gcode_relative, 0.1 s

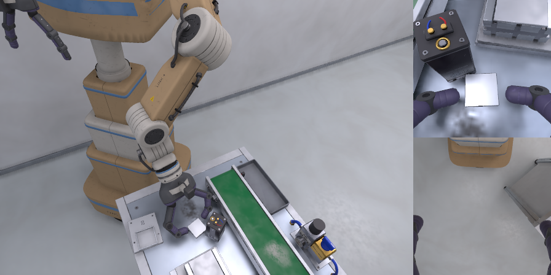R 284 24 1116, 0 0 -100, 0 100 0, 126, tips 0 -74 146, 0 74 147. L 470 486 821, 35 54 -76, 84 -55 0, 45, tips 0 31 130, 0 -30 130. Camera 720 560 1461, -64 -16 -75, -28 96 4

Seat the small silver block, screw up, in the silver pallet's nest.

T2 G91 G1 X0.5 Y0.8 Z-2.6 A0.0 B0.0 C0.0 S45.3
